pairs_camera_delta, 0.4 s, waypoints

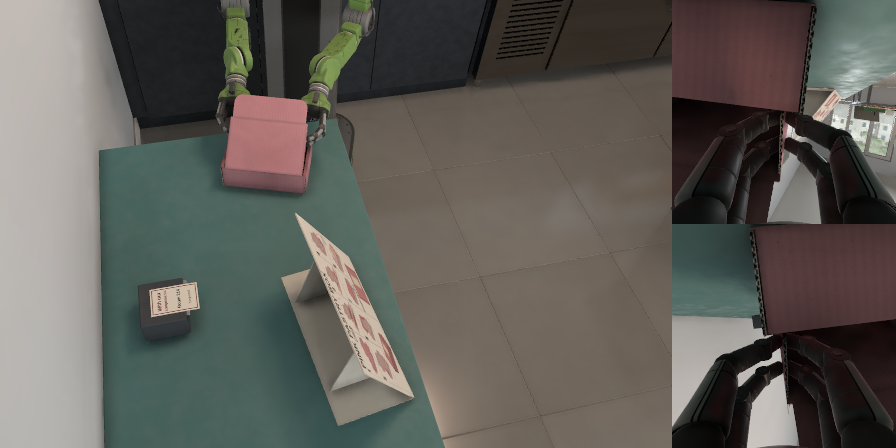R -301 -268 1834, -1 93 -36, 100 -1 -5, 0, tips 18 -7 145, 18 6 146, -18 7 147, -18 -7 146. L -87 -245 1830, -21 91 -36, 97 23 0, 0, tips 18 7 145, 18 -7 146, -18 -7 147, -18 6 146. Base. Camera 1428, 4 -60 -80

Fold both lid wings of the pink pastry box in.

R: position x=+0 y=+0 z=+1 rotation rx=+0.2 ry=-2.7 rz=+1.4 grip=+1 thumb thumb_x=+0 thumb_y=-1 thumb_z=+0 index index_x=+0 index_y=+1 index_z=+0 middle middle_x=+0 middle_y=+1 middle_z=+0 ring ring_x=+0 ring_y=-1 ring_z=+0 | L: position x=+1 y=+0 z=+1 rotation rx=-0.1 ry=+2.7 rz=-1.4 thumb thumb_x=+0 thumb_y=+1 thumb_z=+0 index index_x=+0 index_y=-1 index_z=+0 middle middle_x=+0 middle_y=-1 middle_z=+0 ring ring_x=+0 ring_y=+1 ring_z=+0 | base forward=+0 left=+0 turn_left=+0.0
